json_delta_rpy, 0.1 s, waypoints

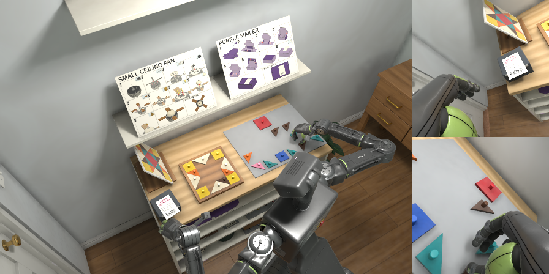R 301 -490 891, 0 1 -100, 100 -7 0, 23, tips 15 28 125, 24 66 125, 7 66 125, -10 40 66, -22 40 59. L 307 398 1125, -1 -1 -100, -100 0 1, 96, tips 15 12 123, 21 -106 124, 4 -106 125, -13 -107 122, -28 -104 102. Base. Camera -173 638 2400, 46 -41 -79, -72 -70 -5

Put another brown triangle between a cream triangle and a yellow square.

{"right": {"position": {"x": -10.6, "y": -16.3, "z": -7.1}, "rotation": {"roll": 0.6, "pitch": -0.1, "yaw": 2.5}, "thumb": {"thumb_x": 0.1, "thumb_y": -0.6, "thumb_z": 0.0}, "index": {"index_x": 0.0, "index_y": 0.7, "index_z": 0.5}, "middle": {"middle_x": 0.0, "middle_y": 1.0, "middle_z": 0.1}, "ring": {"ring_x": 0.0, "ring_y": 0.0, "ring_z": -0.3}, "little": {"little_x": 0.2, "little_y": 0.0, "little_z": 0.0}}, "left": {"position": {"x": 0.1, "y": 0.0, "z": 0.0}, "rotation": {"roll": 0.3, "pitch": -0.2, "yaw": -0.1}}, "base": {"forward": -0.2, "left": -0.5, "turn_left": 0.0}}
